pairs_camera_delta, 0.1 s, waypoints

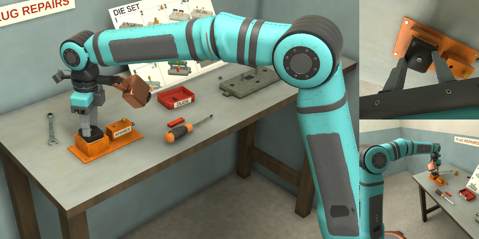R -242 19 1315, -1 84 54, 21 -52 83, 46. Base. Camera 801, 0 -84 -54

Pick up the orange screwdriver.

position x=+26 y=-18 z=-5 rotation rx=+0.0 ry=-5.7 rz=-3.8 | base forward=+0 left=+0 turn_left=+0.0
